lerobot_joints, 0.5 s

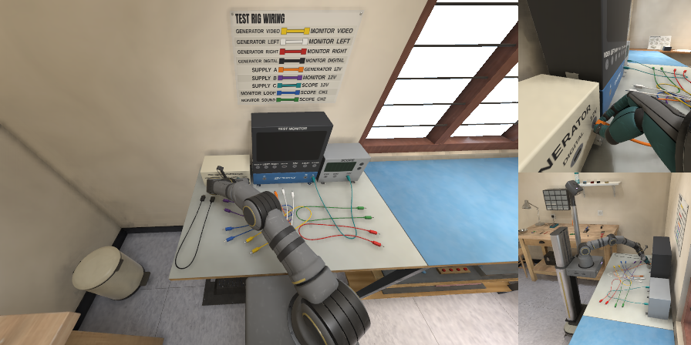R joints -29 72 14 51 105 -73 -4, 632 202 49, 70 -3 -72, -4 -100 0, 0, tips 14 34 103, 13 52 106, 5 38 52. Torso joints 563. Base. Head -3 45. Camera 20 154 718, 71 -4 -71, -5 -100 0
{"j1.pos": -28.9, "j2.pos": 72.5, "j3.pos": 14.2, "j4.pos": 51.2, "j5.pos": 105.0, "j6.pos": -73.3, "j7.pos": -4.0, "grip.pos": 0, "thumb_x.pos": 14.3, "thumb_y.pos": 34.2, "thumb_z.pos": 102.9, "index_x.pos": 12.8, "index_y.pos": 51.7, "index_z.pos": 105.8, "middle_x.pos": 5.4, "middle_y.pos": 37.6, "middle_z.pos": 52.3, "t1.pos": 563.2, "forward.pos": 0.0, "left.pos": 0.0, "turn_left.pos": 0.0, "pan.pos": -3.0, "tilt.pos": 44.9}

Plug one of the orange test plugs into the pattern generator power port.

{"j1.pos": -28.4, "j2.pos": 71.1, "j3.pos": 14.1, "j4.pos": 53.9, "j5.pos": 104.7, "j6.pos": -72.6, "j7.pos": -2.7, "grip.pos": 3, "thumb_x.pos": 15.1, "thumb_y.pos": 30.6, "thumb_z.pos": 103.5, "index_x.pos": 12.6, "index_y.pos": 53.8, "index_z.pos": 106.2, "middle_x.pos": 5.4, "middle_y.pos": 37.7, "middle_z.pos": 52.2, "t1.pos": 563.1, "forward.pos": 0.0, "left.pos": 0.0, "turn_left.pos": 0.0, "pan.pos": -3.2, "tilt.pos": 44.9}
